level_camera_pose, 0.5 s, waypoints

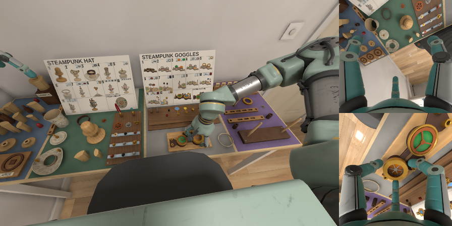R 139 535 271, 0 100 0, -28 0 96, 63, tips 0 -39 146, 35 20 146, -34 20 146. L -473 205 288, 0 100 0, 99 0 14, 142, tips 0 82 147, 71 -41 147, -71 -41 147. Base. Head -8 52. Camera 1388, 0 79 61, 100 0 0
R535634318500600500472500596063t500500500i500500500m500500500 L382551322500600500599500514142t500500500i500500500m500500500 B500500500 E500500

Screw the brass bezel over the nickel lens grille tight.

R535634318500600500472500596038t500514498i484491496m516490496
